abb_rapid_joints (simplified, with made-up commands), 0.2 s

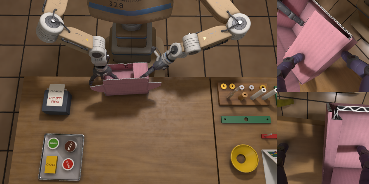R joints 105 9 -121 104 -60 -5 88, 396 -133 817, 18 0 -98, -8 100 -2, 126, tips 0 -75 146, 0 74 147. L joints 90 43 -103 121 -40 -8 120, 363 85 874, 16 -60 -78, -70 49 -52, 72, tips 0 44 146, 0 -45 146. Torso joints 455. Base. Camera 859 46 2103, -31 0 -95, -1 100 0
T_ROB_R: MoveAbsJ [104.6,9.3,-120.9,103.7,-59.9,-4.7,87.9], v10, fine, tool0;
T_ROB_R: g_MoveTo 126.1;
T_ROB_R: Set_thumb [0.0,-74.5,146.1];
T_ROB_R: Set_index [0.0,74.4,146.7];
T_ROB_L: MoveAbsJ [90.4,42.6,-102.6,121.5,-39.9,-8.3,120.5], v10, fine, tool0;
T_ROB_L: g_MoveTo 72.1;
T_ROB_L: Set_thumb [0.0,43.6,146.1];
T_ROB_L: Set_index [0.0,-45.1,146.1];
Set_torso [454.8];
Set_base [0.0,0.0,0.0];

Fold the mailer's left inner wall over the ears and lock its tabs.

T_ROB_R: MoveAbsJ [103.3,5.0,-122.3,100.6,-62.2,-4.4,89.3], v100, fine, tool0;
T_ROB_R: g_MoveTo 117.8;
T_ROB_R: Set_index [0.0,61.5,151.3];
T_ROB_L: MoveAbsJ [93.0,37.8,-102.9,118.9,-45.0,-6.3,124.9], v100, fine, tool0;
T_ROB_L: g_MoveTo 69.6;
T_ROB_L: Set_thumb [0.0,44.0,145.6];
T_ROB_L: Set_index [0.0,-42.2,147.2];
Set_torso [455.6];
Set_base [0.1,0.0,0.0];
